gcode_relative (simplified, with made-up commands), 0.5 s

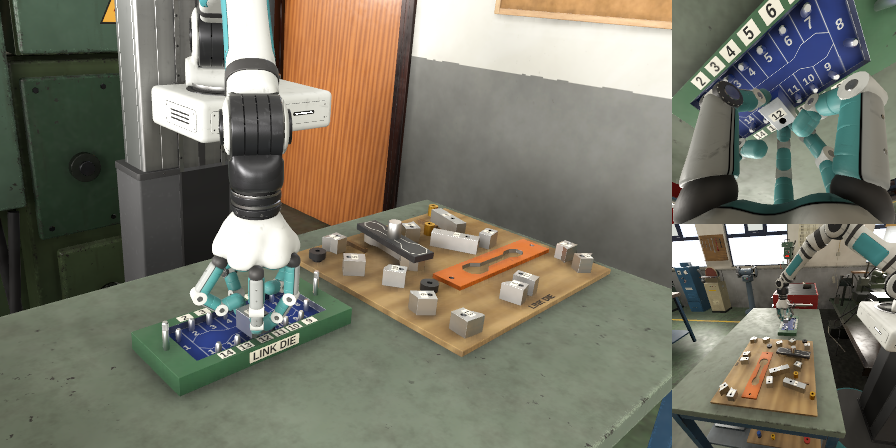R 589 -282 51, -1 3 -100, 100 0 -1, 25, tips 0 -38 147, 26 -8 108, 7 9 147, -7 9 146, -25 -9 108. Base. Camera 1150 -684 457, -68 64 -36, 67 74 6

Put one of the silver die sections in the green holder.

G91 G1 X0.1 Y0.1 Z-10.5 A0.0 B0.0 C0.0 S10.3
